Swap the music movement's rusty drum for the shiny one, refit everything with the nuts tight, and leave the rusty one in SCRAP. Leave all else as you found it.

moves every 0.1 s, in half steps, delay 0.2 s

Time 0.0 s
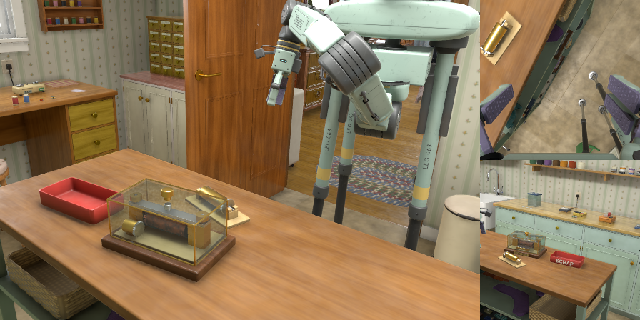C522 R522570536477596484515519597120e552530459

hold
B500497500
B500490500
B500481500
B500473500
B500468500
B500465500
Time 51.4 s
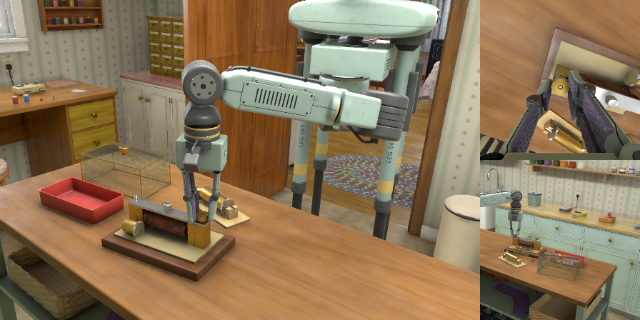C522 R482596428500600500400500495023e568553450

R500500498500388500500
R500500498500386500500e505478507
R500500498500388500500
R500500498500386500500e501480506
R502500498500386500500
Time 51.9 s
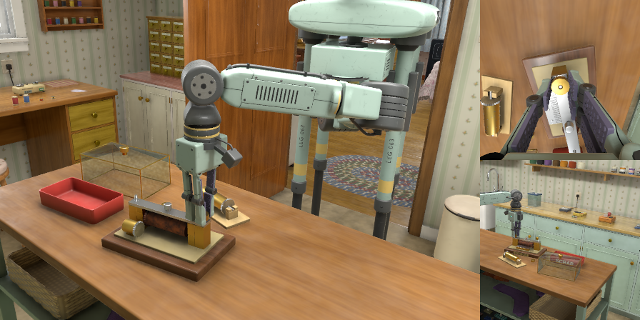C522 R482596428500600500445500416023e568549451

R502500498500388500500e501480506
R502500500500388498500
R502500500500390498500e497476508
R502500500500388498500e500494502
R502500500500388500500
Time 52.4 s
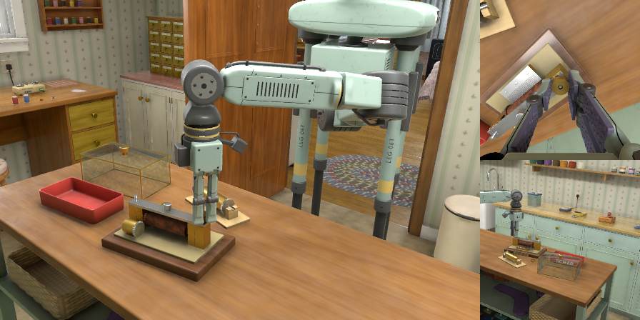C522 R482596428499600500545500411023e569545452

R502500500500386500500
R502500500500390500500e500504500
R502500500502386500500
R502500502502388500500
R502500502500390500500e500502498
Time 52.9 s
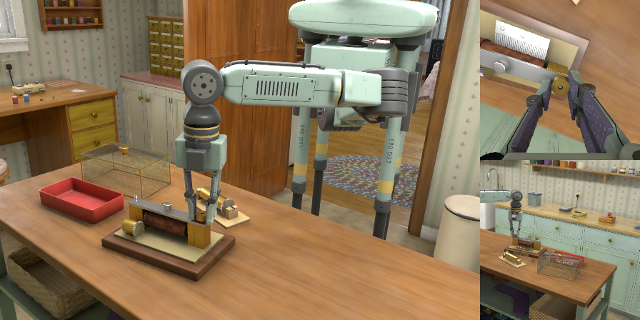C522 R482596427500600499600500495023e569543453

R502500502500388500500
R502500502500394500511
R502500502500432500500
R502500502500476500500
hold
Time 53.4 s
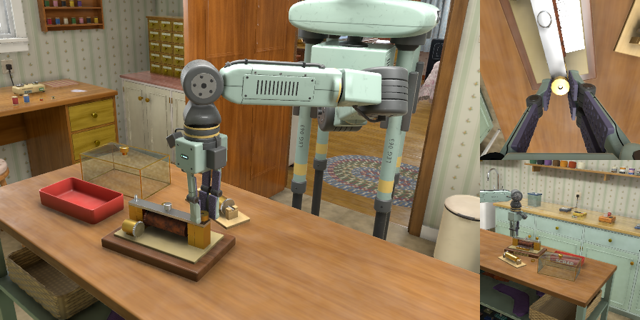C522 R482596427500600500558500582027e569543453

R498500500502508500500
R498500500500546500500e498508498
R500500500500588500500
R500500500500608500500e501520492
R500502500500614500500
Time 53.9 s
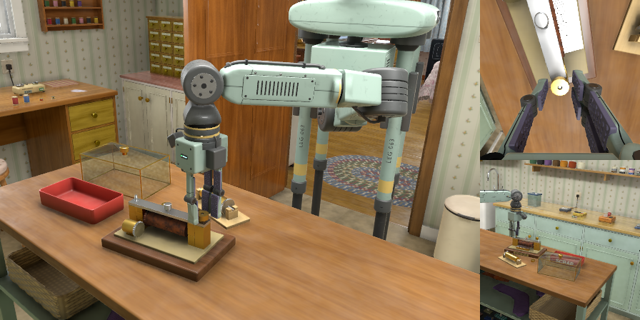C522 R482596428500600500580500560034e569545452

R500500500500614500500e499518494
R500500502500614500500
R500500500498612498500e495516495
R500502500500610498500
R500500500500610500500e498514496
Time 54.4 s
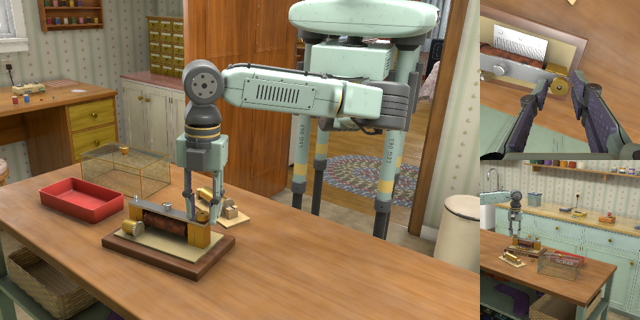C522 R482596428500600500591500460034e568550451

R500500500500614500500
R500500500500612500500e498512498
R500500500500612500500
R500500500500614500500e498510498
R500500500500612500500
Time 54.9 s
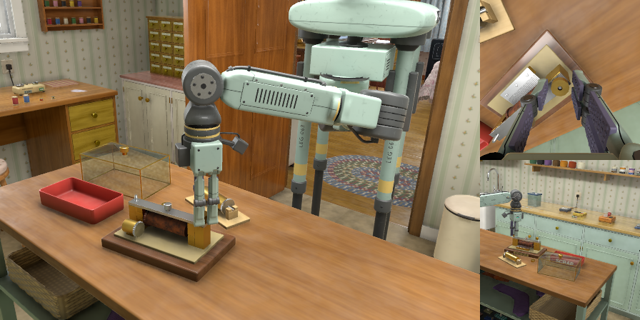C522 R482596428500600500512500401034e568554450

R500500500498612500500e498508498
R500500500498612500500e502488502
R500500500500610498500e502484504
R500500500500612498500
R500502500500614500500e500510498
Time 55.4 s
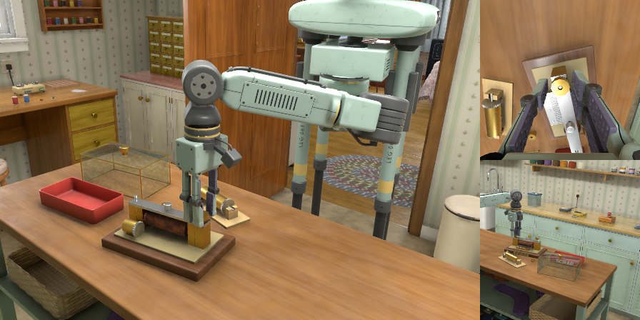C522 R482596428500600500427500431034e568555449

R500500500500612500500
R500498500500612500500e502488502
R500500500500612500500e502486502
R502500500500612500500e502498500
R500502500500606500500
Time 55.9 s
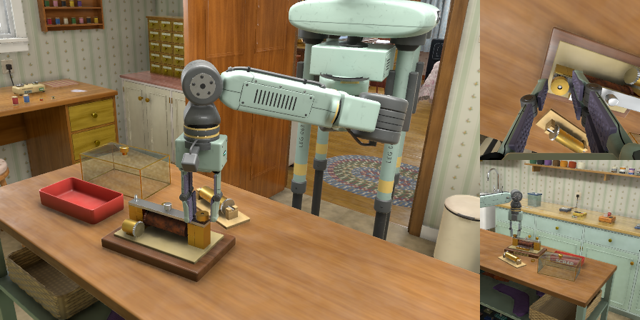C522 R482596428500600500404500528034e568555449

R500500498500568500500
hold
hold
R498500502500500500486
hold
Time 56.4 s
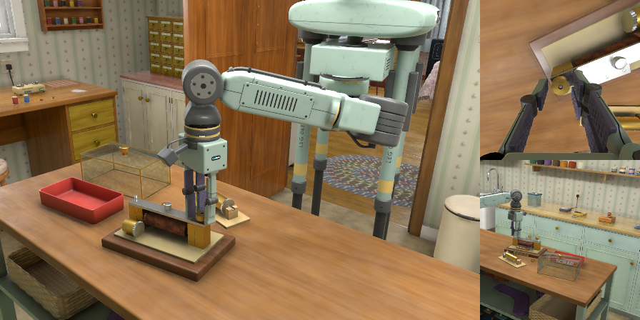C522 R482596427500600500438500578034e567556449

R500500500
hold
hold
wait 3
R500500502500454500500e502488502
R500500502500406500500
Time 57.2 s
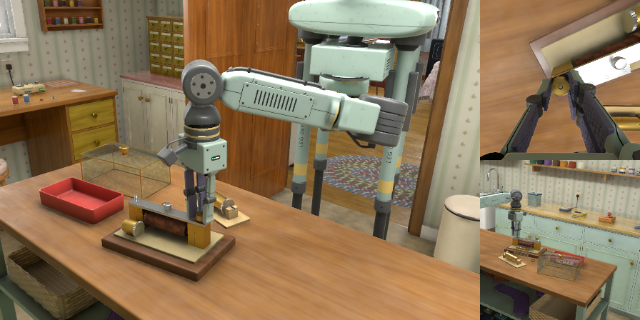C522 R482596427500600500438500578023e567556449

R500500500500390500500e504484504
R500500500500388500500
R500500500500388500500e504484504
R500500500500388500500
R500500500500386500500e504482504
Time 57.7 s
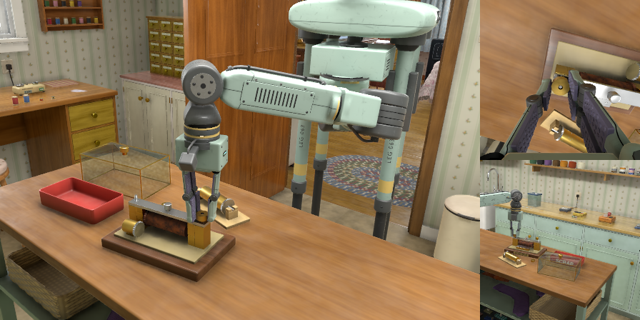C522 R482596428500600500401500515023e568553450

R500500500500388500500
R500500500500386500500e503480506
R500500500500388500500
R500500500498388500500e501478508
R500500498498390500500
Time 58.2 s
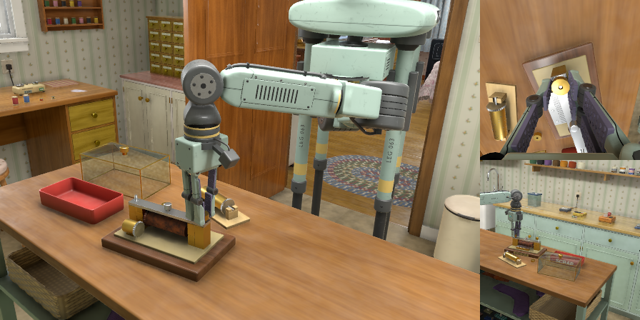C522 R482596428500600500446500416023e568547451

R500500498500386500500e501476508
R502500498500386500500
R502500500500388500500e500498500
R502500500500386500500
R502500500500390500500
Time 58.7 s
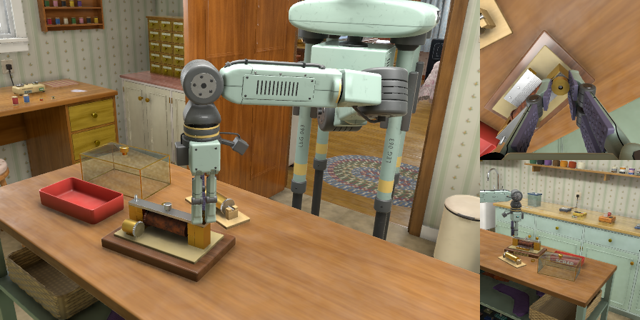C522 R482596428500600500546500411023e569543453

R502500500500386500500e500502500
R502500500502388500500
R502500500502388500500
R502500500500388500500e500502498
R502500500500390500500
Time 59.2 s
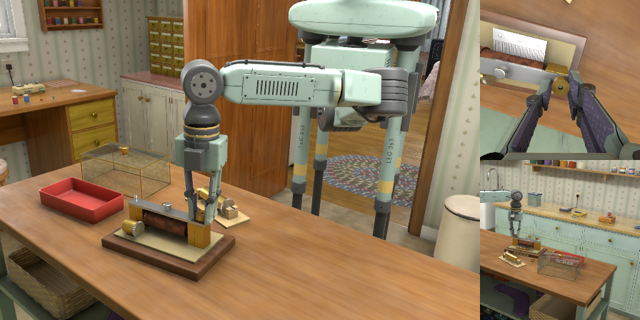C522 R482596427500600500599500484024e569543453

R502500500500386500500
R502500502500394500510e500508498
R502500502500436500500
R502500502502476500500
hold
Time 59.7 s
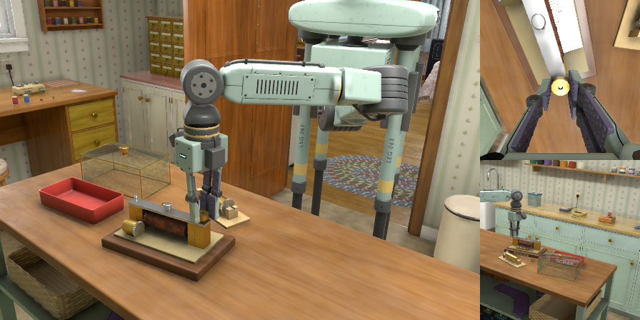C522 R482596428500600500560500580026e569544453

R500500500500508500500
R500500500500548500500
R500500500500588500500
R498500500500606500500e499518494
R498500500500614500500
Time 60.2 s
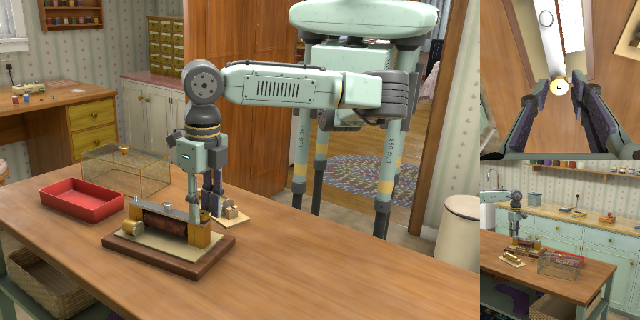C522 R482596428500600500568500573034e569545452

R500500500498612500500e499518494
R500502500498612500500
R500500500500610498500e496512498
R500500500500614498500
R500500500500612500500e498514496
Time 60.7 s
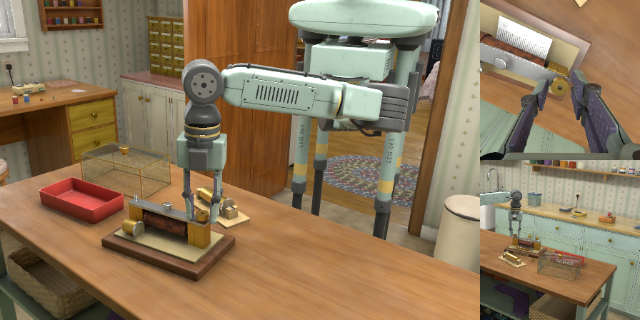C522 R482596428500600500595500470034e568551450

R500502500500612500500
R500500500500612500500e500510498
R500500500500612500500
R502500500498614500500e500508498
R500500500500612500500e502490502
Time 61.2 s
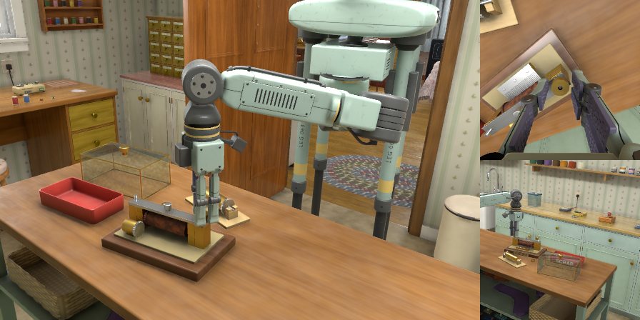C522 R482596428500600500522500403034e568555449

R500500500500614498500e502484504
R500498500498614500500
R500500500500614500500e498512498
R500502498500610500500
R500500500500610500500e500496500
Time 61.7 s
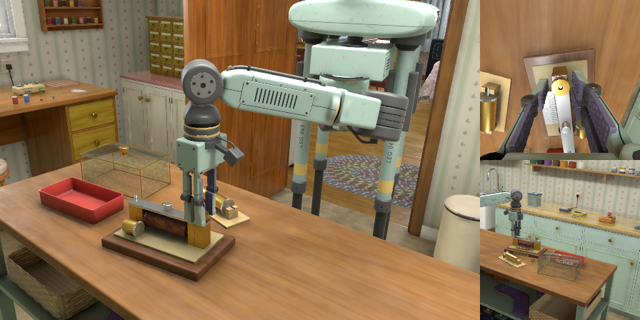C522 R482596428500600500426500432034e568555449

R500500502500614500500e502484502
R500498500498612500500e500490502
R500500500498612500500
R500500500500610500500e498510498
R500500500500602498500
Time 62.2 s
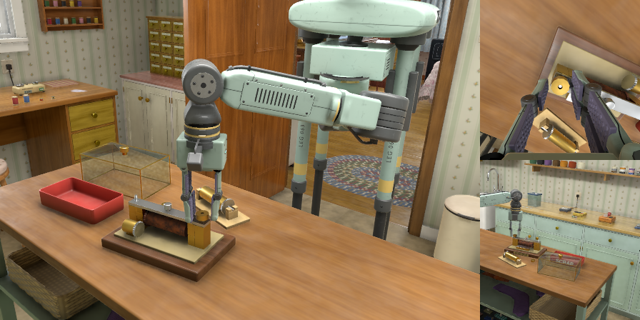C522 R482596428500600500402500519034e568554449

R500500500500568500500
R500502500500524500500
hold
R500500500500500500482
hold
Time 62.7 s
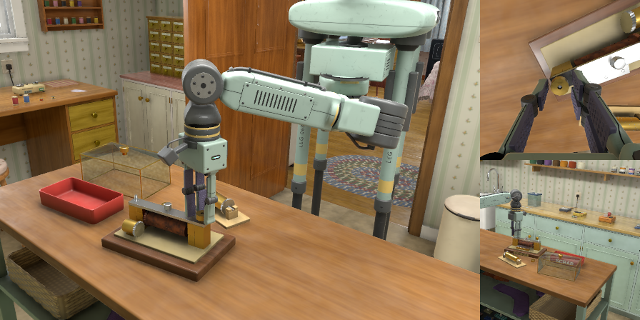C522 R482596428500600500438500578034e567557449

hold
hold
hold
hold
hold
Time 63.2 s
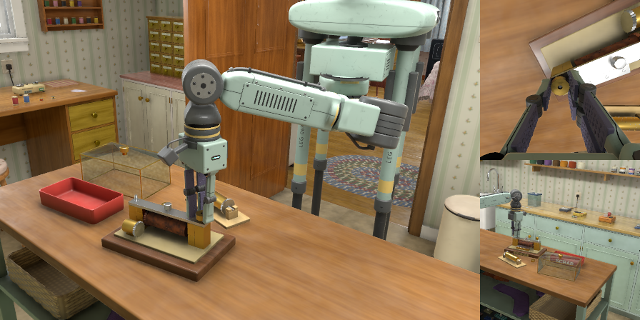C522 R482596428500600500438500579024e567557449

hold
R500500500500454500500e502490502
R500500500500408500500
R500500500500390500500e500488502
R500500500500388500500
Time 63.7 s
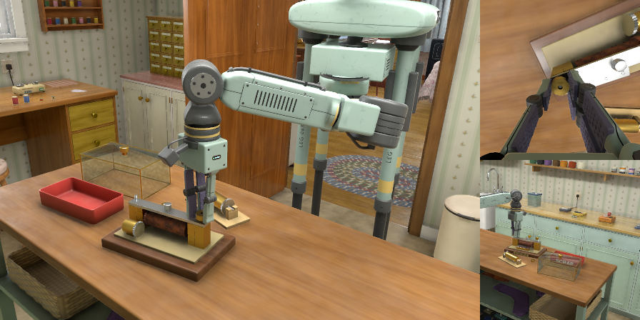C522 R482596428500600500422500562023e567555449

R500500500500386500500e504484504
R500500500500388500500
R500500500500386500500e504482504
R500500500500388500500
R500500500500388500500e503478506
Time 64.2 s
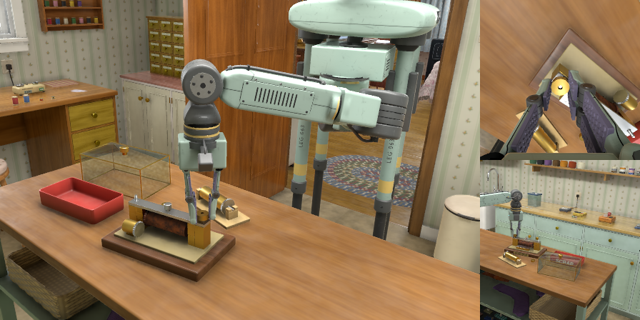C522 R482596428500600500403500474023e568553450

R500498500500390500500
R502498500500390500500
R502498500500388500500e505480507
R502498500500390500500
R502498500500386500500e501476508
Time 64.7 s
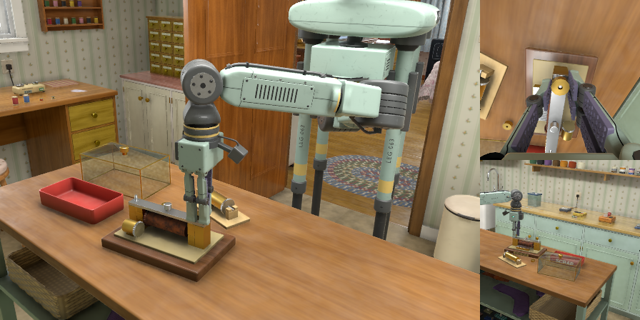C522 R482596428500600500483500401023e569547451

R502498500500388500500
R502498500500388500500
R502498500500388498500e496500500
R502498500500390500500
R502498500500388500500
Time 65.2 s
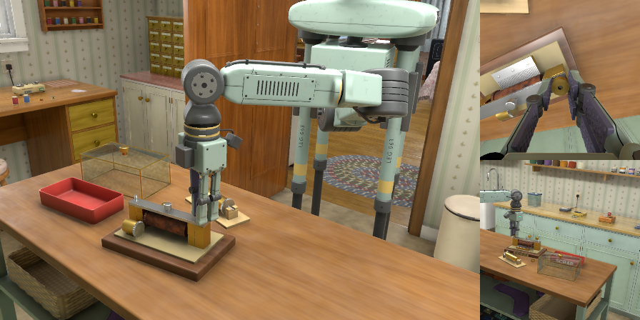C522 R482596428499600500576500435023e569543453

R502498500500386500500e500500500
R502498500502386500500
R502498500502390500500
R502498500500388500500e500502500
R502500502500388500500
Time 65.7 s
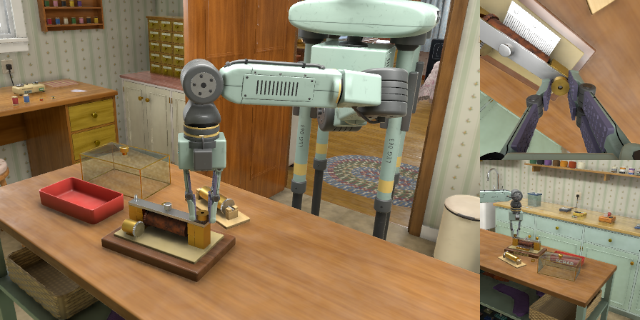C522 R482596427500600500594500533023e569543453

R500500502500390500500
R500498500500398500500e499478508
R500498500500436500500
hold
hold
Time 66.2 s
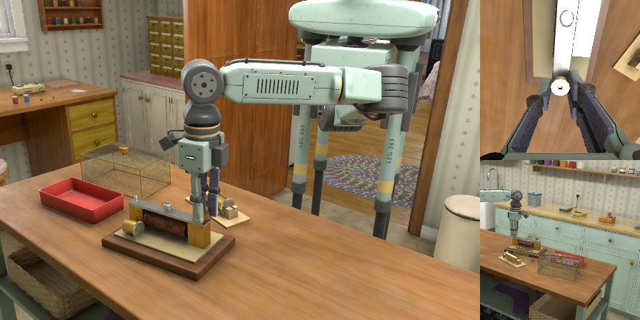C522 R482596427500600500525500597023e568540454

R500500502500500500500
hold
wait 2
R500496500
R500492500
R500490500
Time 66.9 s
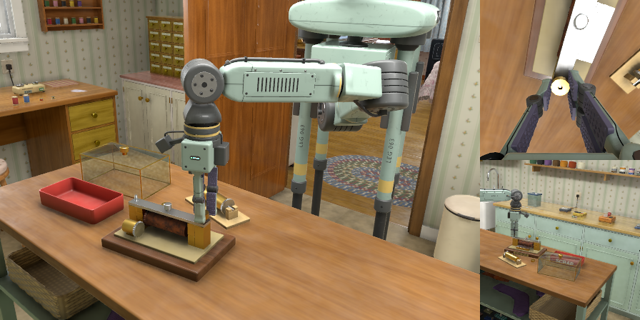C522 R482596427500600500521500598023e568540454

R500490500
R500490500
R500490500
R500490500
R500492500
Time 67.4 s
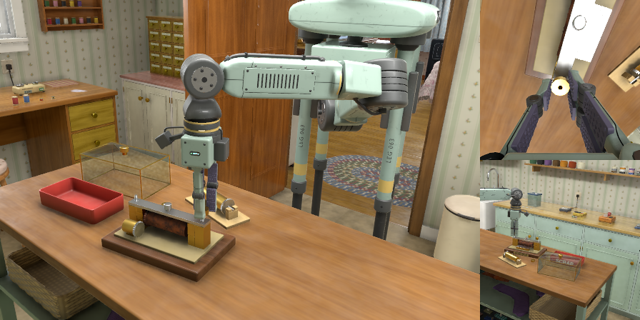C522 R482593428500600500521500598023e568539454

hold
R500498500
hold
hold
R504488498500520500500
R513478495500540500500
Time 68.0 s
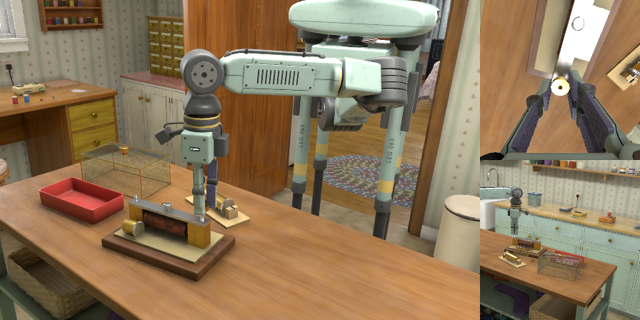C522 R482592428500600500521500598023e568539454

R526480487500554500500e520500500
R541494481500566500500e530506497
R551512478500580500500e543524491
R555532474500594498500e548538487
R551552476500602498500e546544487
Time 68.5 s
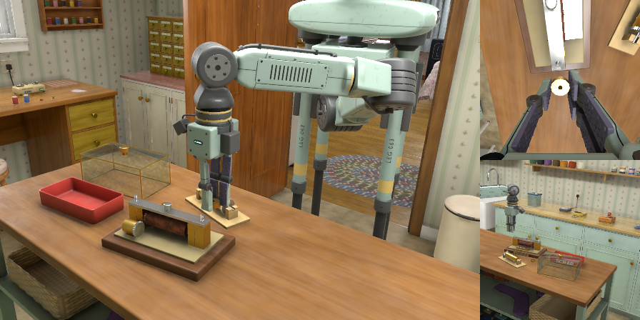C522 R488589425499600500562500579023e572539454

R543566479500602498500e540548488
R534574484500600500500e535550490
R526574487500598500500e529550491
R517568492500586500500
R508560497500572500500
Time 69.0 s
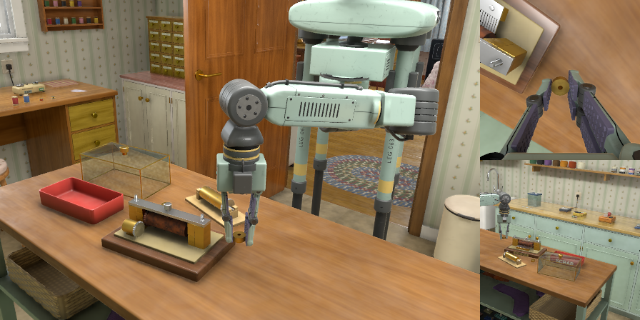C522 R501606419500600500600500490023e585554451

R502546500500548500500
R500534500500524500500
R500518500
R500506500500502500515
hold
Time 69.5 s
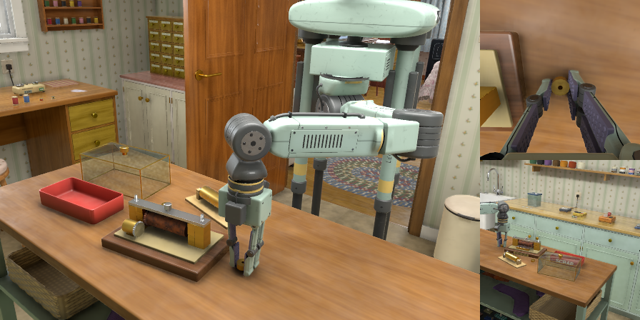C522 R502618418500600500589501454023e587562449

hold
hold
hold
hold
hold
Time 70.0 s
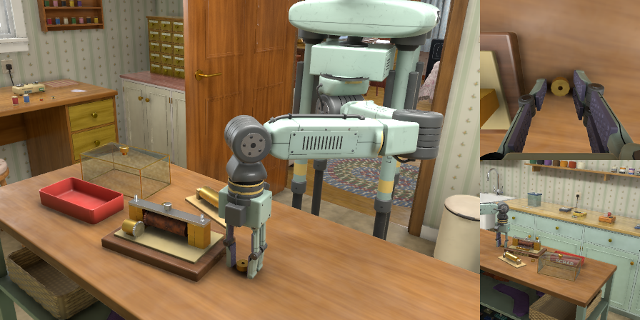C522 R502618418500600500588500453038e587562449

hold
R500480500e498484502
R500456500498500500492e498472504
R500430500e493462505
R500416500500500500500e491458507
R498414502e489456509
R491420505
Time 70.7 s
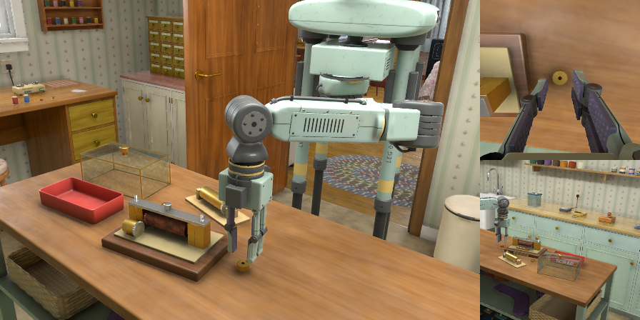C522 R502605418500600500588500453030e586555451

R474434513
R457452521
R438472531
R425490538e437486501
R419500541
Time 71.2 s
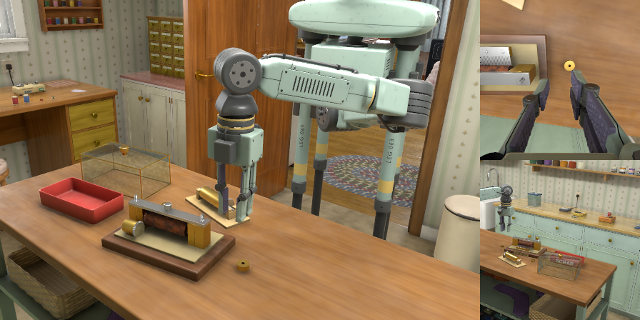C522 R495589422500600500588500453030e580548452

R413500542
R419500541
R423500539e433496508
R440502531e447494510
R453502523e459496509
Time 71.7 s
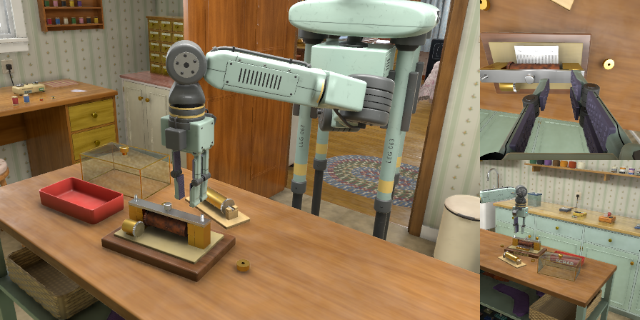C522 R473589433500600500588500453030e561547452

R470510513
R483514508
R496510504
hold
R500500500
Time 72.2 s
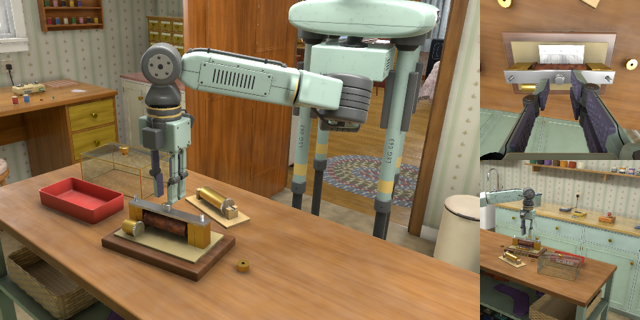C522 R464591437500600500588500453030e551547454

hold
R500502500
R500514500
R500526500
R500528500
R500522500
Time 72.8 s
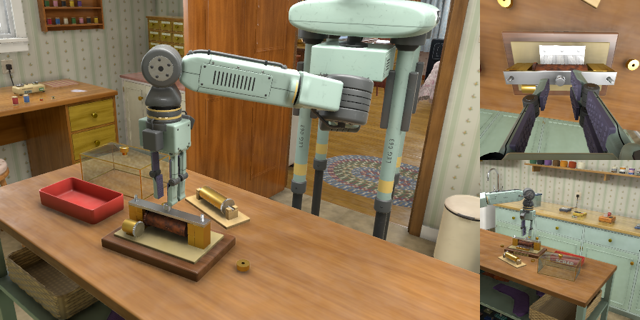C522 R464592437500600500588500453030e551548453

R500514500
hold
hold
R500500500500502500479
hold
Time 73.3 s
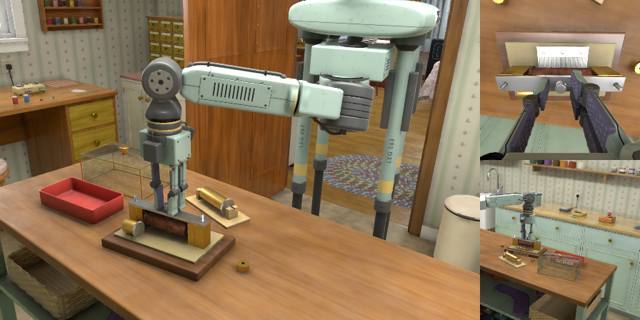C522 R464597437500600500588500453030e552550452

R500500500500500500500
hold
hold
hold
hold
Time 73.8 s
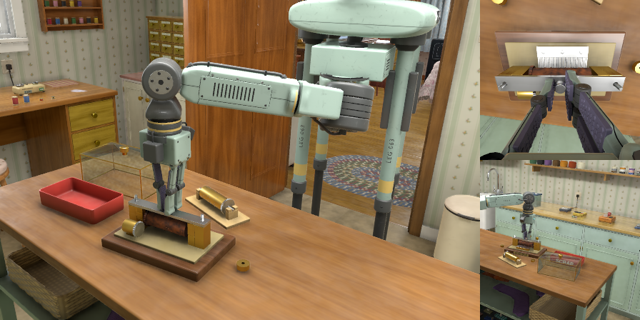C522 R464597437500600500588500453015e552550452

hold
R500488500
R500474500
R500464500
R500462498
R506466487500496500500e499482506
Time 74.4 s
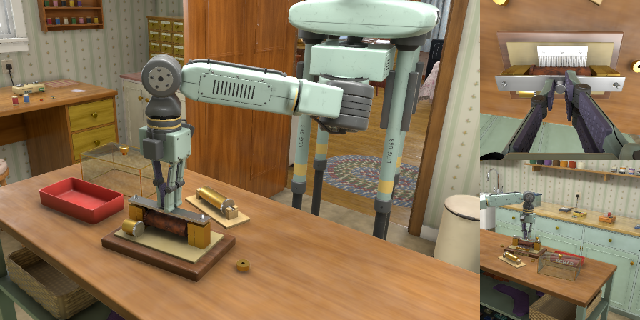C522 R464595437500600500588500453014e552549453

R513472473500490500500e504482504
R521486454500482500500e510490501
R530502435500476500500e512502497
R537518422500470500500e517510494
R540528416500468500500e515516492
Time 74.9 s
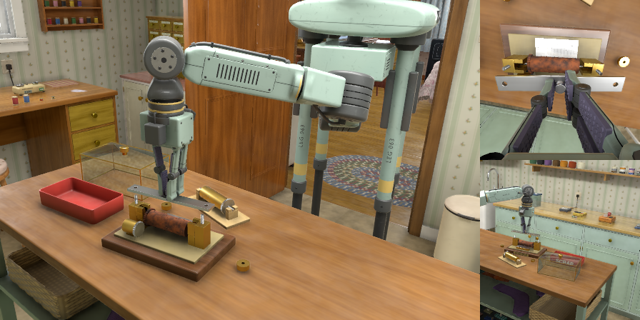C522 R467587430500600500592500461014e553546454

R538542418500470500500e511524489
R537552420498472500500e511528489
R535560426498474500500e507532489
R530560435498476500500e503534490
R524558446500480500500e503530494
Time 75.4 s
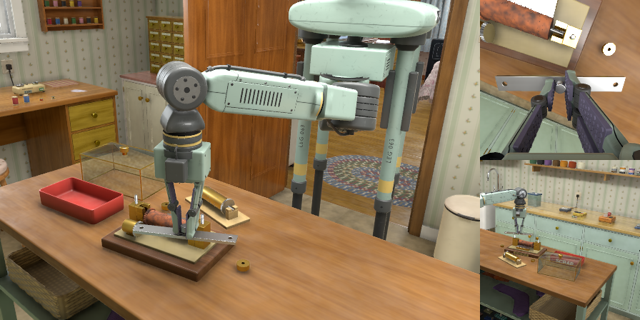C522 R476596410500600501599500486014e555551452

R517550460498484500500
R511538477498490500500
R505526489
R502514496500498500500
hold
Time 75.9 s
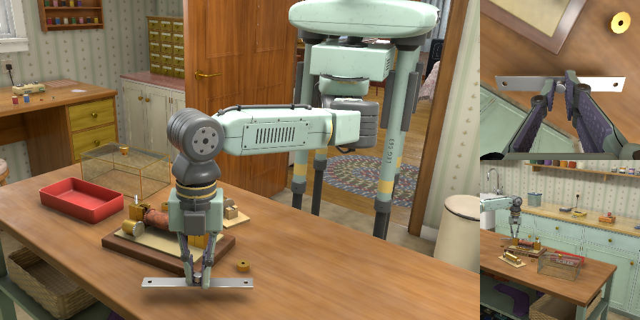C522 R482611397500600500600500502014e556558450

R500498500
hold
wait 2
R500506500
R502516500
R502520500
